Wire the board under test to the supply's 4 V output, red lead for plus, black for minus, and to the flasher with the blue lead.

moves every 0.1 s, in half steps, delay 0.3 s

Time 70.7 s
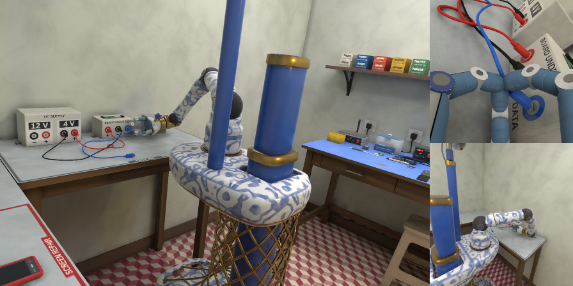C515 R414592600427519434432476569000t500495634i509505632m492503632e501519606

hold
R496500505
hold
hold
R495500509497504500500
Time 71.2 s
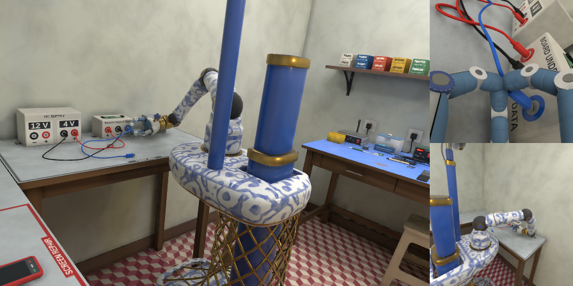C515 R413593600427519434432476569000t500494634i509505633m492502633e500520606

R493498515496508499500
R492500517494510498500
R491500518494512498500
R488502519494512498500
R489502517494510498500
R489502517496508499500
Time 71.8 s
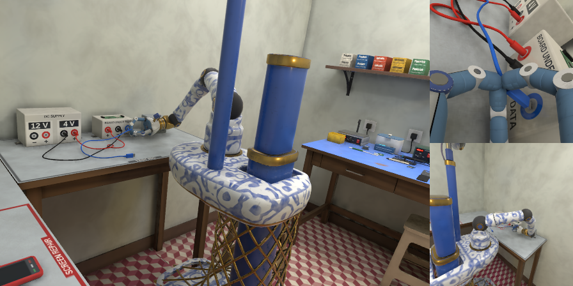C515 R413592600425518437434478572001t500492635i509503633m492501633e501520606

hold
hold
R492504517
R493504520
hold
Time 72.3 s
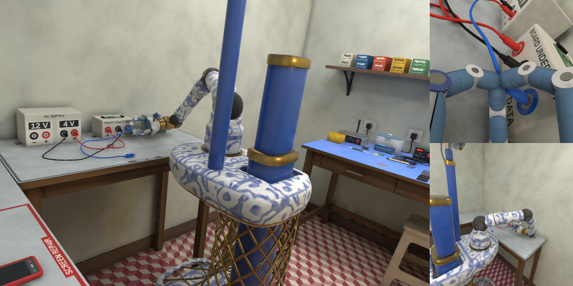C515 R412592602421516441439481577002t500491635i510501633m492500633e502520606

R493504520
hold
hold
hold
R493504520
R493504522
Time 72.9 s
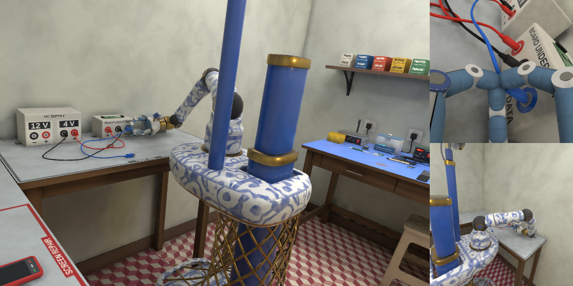C515 R412592602421516441439481577002t500490635i510501633m492499633e502520606

hold
hold
R497504508e509504502
R503504500
R507504498
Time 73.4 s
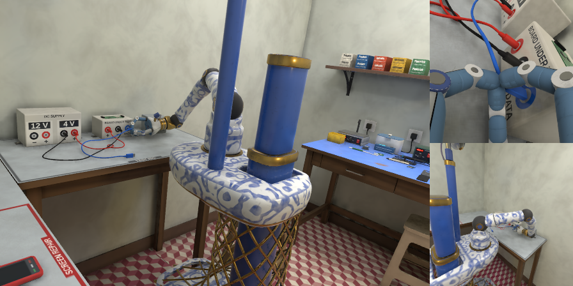C515 R413592603421516441439481577002t500490635i510501633m492499633e502520606

R507502498
hold
Rt500508495i493498495m507497495
Rt500507496i494498496m506498496
R502502501
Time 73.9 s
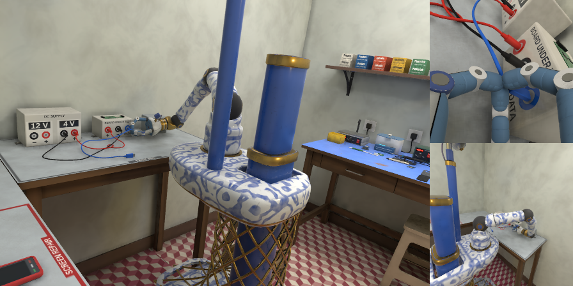C515 R414592602421516442439481577000t500494634i510504633m493503633e504519606

hold
R502502501498502499500t500502497i497499497m502499497
Rt500493498i501502498m497502498
Rt500488498i505504499m493504499
R504502505t500488499i505504500m492505499
R513502513t500494500i505504501m491505500
R524498518499500502500t500498500i502501501m491505501
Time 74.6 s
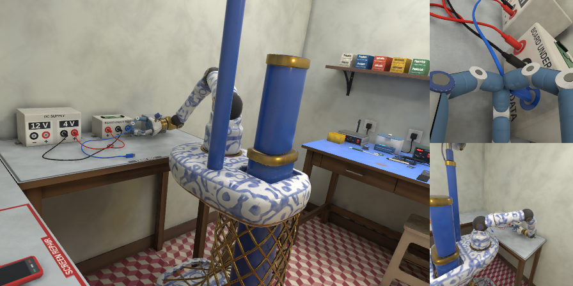C515 R414592602420517442439482577002t500493633i511505632m492504633e504519606

R535484520m491503501
R542466515m492501501
R539448495m498500501
R531442473501496498500m502499501e528440484
R516452457505478494500m504498500
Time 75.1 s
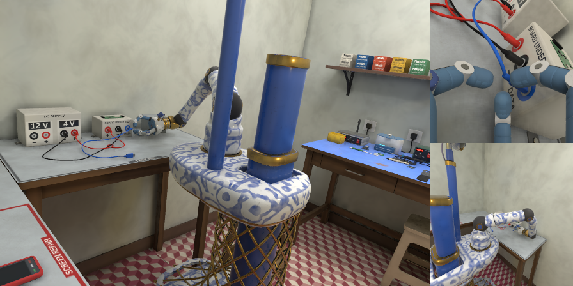C515 R418591605420517442440481577021t500482633i516509633m484510632e507517606

R503470450509456489500
R492486451513442487500
R491494455517438488500
R489496461520436487500
R487498465521436489500e402512473
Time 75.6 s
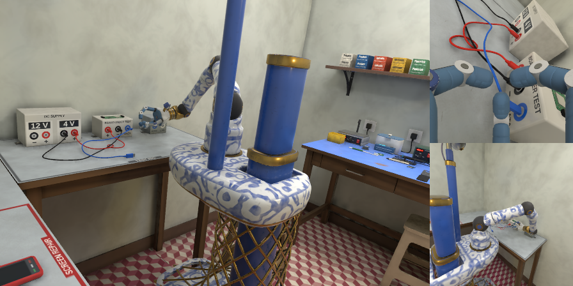C515 R425579598430522432429482568020t500482633i516509633m484509633e507505602

R486500466520436493500e403514466
R488502466521436496500e399512455
R488502466522436497500e397510443
R487500467523436500500e403508436
R487500467523436503500e411504429
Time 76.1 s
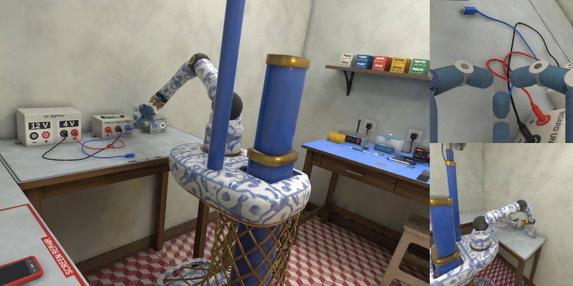C515 R423578587478540411403483516019t500482633i516509633m485509633e485506596

R489502469524436506500e417498421
R490502467521436509500e425494414
R490502467520436510500e434488409
R490502467519436512500e443482403
R492502468519436515500e453474401
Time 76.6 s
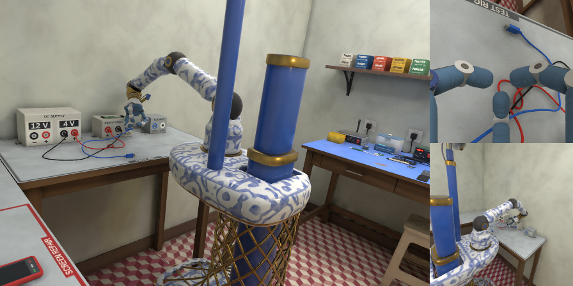C515 R422579579527558423411485458019t500482633i516509633m485509633e461507579

R493500470517436518500e465466395
R496500469514438518500e473466388
R496502469513438520500e482464385
R496502469510438520500e494464387
R496502472507436520500e505464392
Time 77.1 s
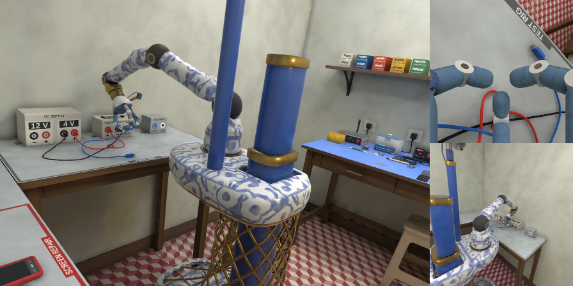C515 R420579572553574458450487414019t500482633i516509633m485509633e448501554

R496502472506436522500e515462395
R498502470503438522500e525460406
R498502470500438523500e533460417
R496504472497438523500e537464422
R498504473494438524500e539468427
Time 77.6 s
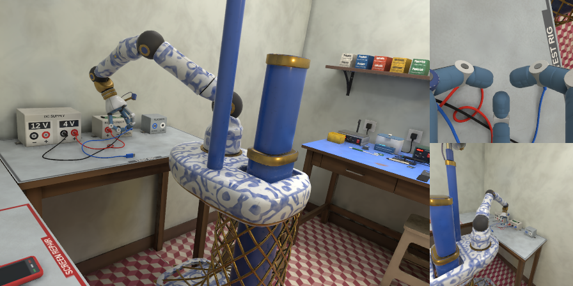C515 R418580565552586496507491401019t500482633i516509633m485509633e447492526

R498504473491438521500e538472434
R498504473490436520500e538476444
R497504475488436519500e536478457
R497504475484438518500e534478468
R497504475482438517500e529480482
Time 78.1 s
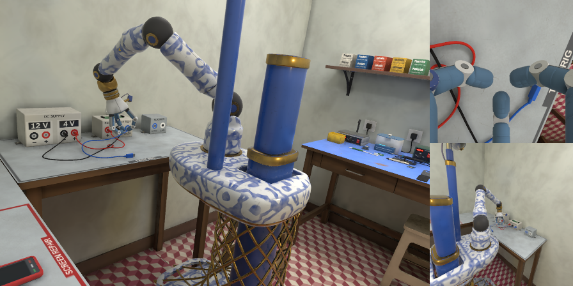C515 R417581558529594516561495421019t500482633i516509633m485509633e456483506

R497504475482438514500e527476501
R497506475480438510500e523470526
R495506474478438509500e519468545
R494506472477438507500e511472551
R492506471476436504500e504482551
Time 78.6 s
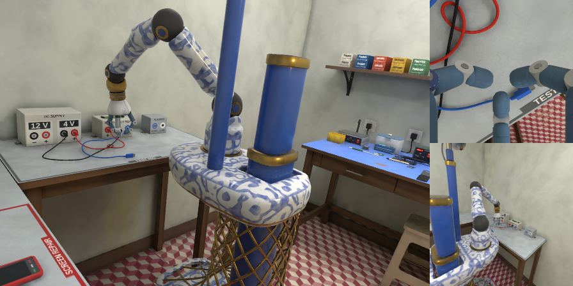C515 R415582552508599514592498462019t500482633i516509633m485509633e465477500

R492508471476436502500e495494546
R492508474477442500500e488502539
R495504484484464501500
hold
hold
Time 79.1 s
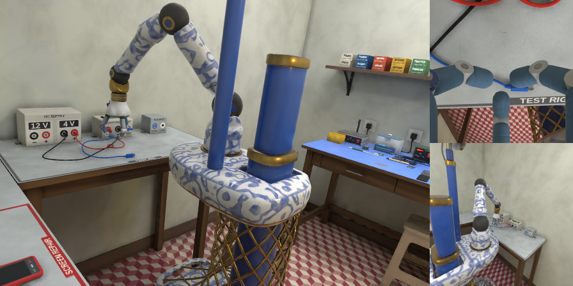C515 R413585544500600494597502524019t500482633i516509633m485509633e466472511

R501500498500500500500
R500502497498496499500
R495506486491474498500
R492512474484452495500
R487518467479440491500
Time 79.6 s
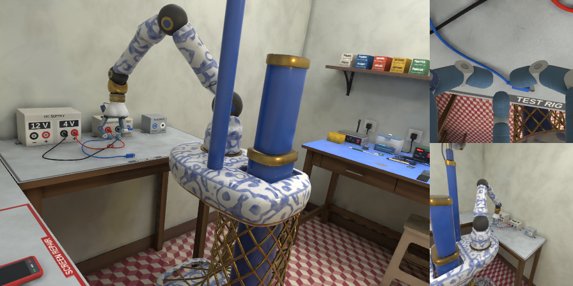C515 R413585541501599488592504539019t500482633i516509633m485509633e465472514

R487524465480442490500
R490536467486458492500
R494540475491476495500
R498526486496490499500
R499510494
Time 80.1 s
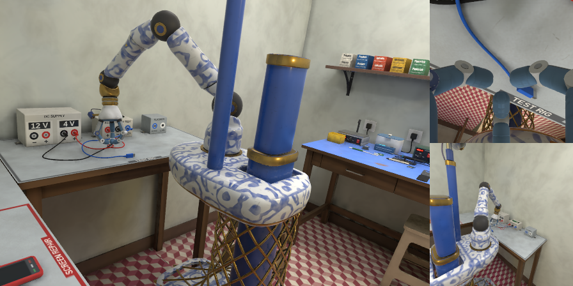C515 R411588535512597479574505567019t500482633i516509633m485509633e458478518

hold
hold
R522500504501504498500
R544500509502508497500
R554502509502510497500
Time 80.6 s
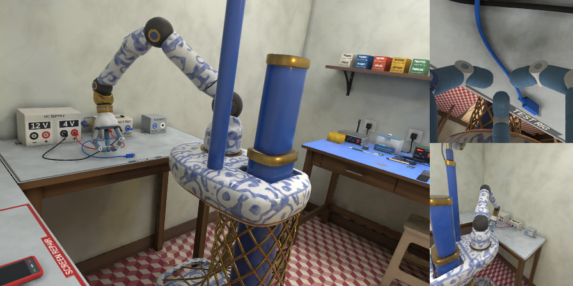C515 R410595531519595477562507578019t500482633i516509633m485509633e454482518

R552506507502510497500
R541514506
R529518505
R513522503498502499500
R504520501
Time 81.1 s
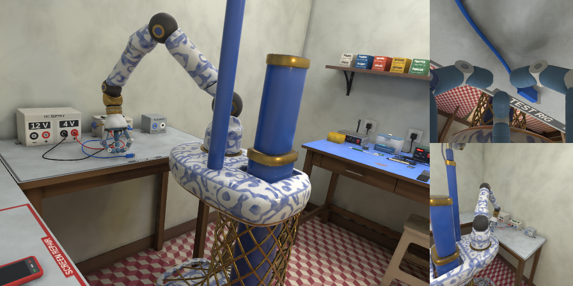C515 R420596532519595477567505574019t500482633i516509633m485509633e458478518

R500512500
hold
hold
R501502498t500505500i497498501m504498500
R501500498500502497500
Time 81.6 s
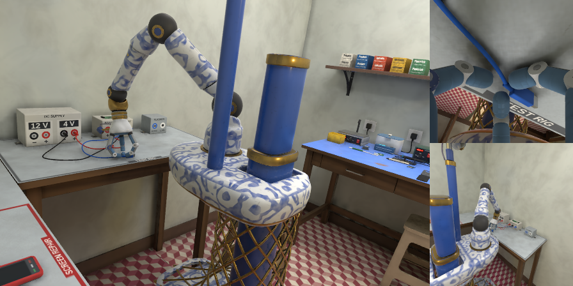C515 R423600533519595476568504573019t500482633i514509632m485509633e457479519

Ri496498500m504498500
Rt500504500i496497500m504497500
Rt500504500i496497500m504497500
Rt500504500i496497500m505498500
Rt500505500i499500500m505498500
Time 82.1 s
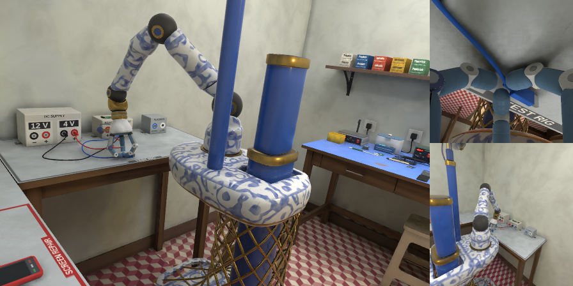C515 R424600533520595477569503572011t500487633i512507633m488507633e457479519

Rt500505500i500500499m501500499
Rt500505500
Rt500506499
Rt500506499
Rt500502498i497498498m504497498
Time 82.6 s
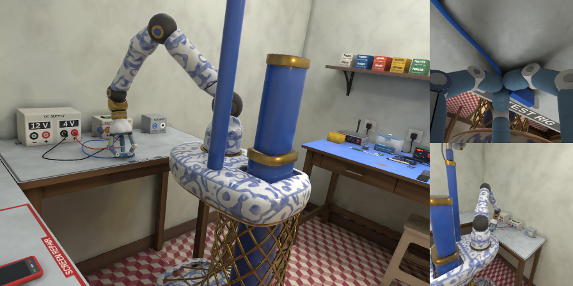C515 R424600533520595476569503572003t500493633i510506633m491505634e457479519

Rt500503497i495496497m506496497
R500496500
R500490500
R500484503m505497496
R505474514
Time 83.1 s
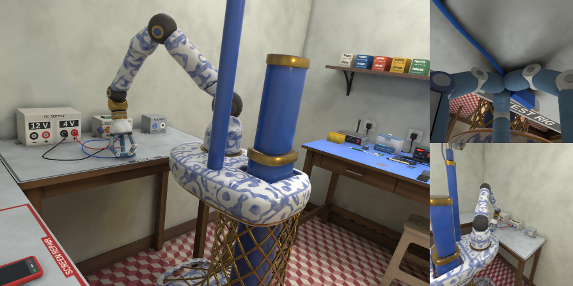C515 R424600533520595476569503572001t500495634i510506633m492505633e457479519

R510466526
R515458537
R515458539
R510472526
hold
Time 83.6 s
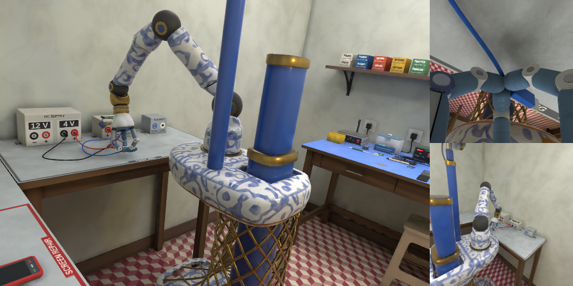C515 R425595536520595476569503572001t500495634i510506633m492505633e460476520

hold
R500500500
hold
R504498511503510502500
R511498529510532507500
R518496542515548509500e525480497
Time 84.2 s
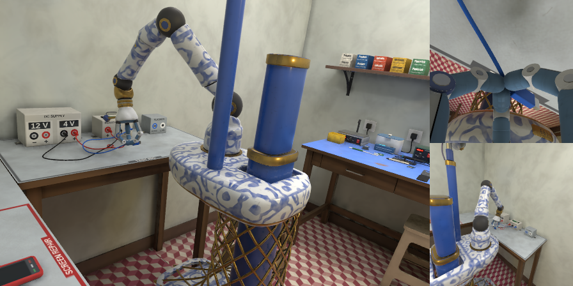C515 R427589541520595476569503572001t500495634i510506633m492505633e463473522

R517496543518552509500t500504497i494496496m506497496
R515498537519552505500t500505496m507496495
R514498534520552503500i493495495
R513498533519554502500t500506495i492495494m508495494
R512498530520554500500t500507495i491495494m509495494
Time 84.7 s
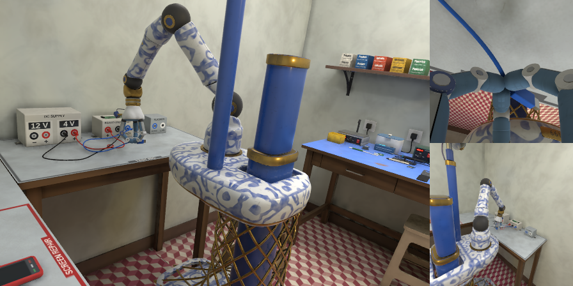C515 R429588549508598481587502549001t500495634i510506633m492505633e467470522

R512498530521552499500t500507494i490494493m509495493
R511498529521550496500
R509500527519552495500
R508500526518552493500
R508500526519554492500
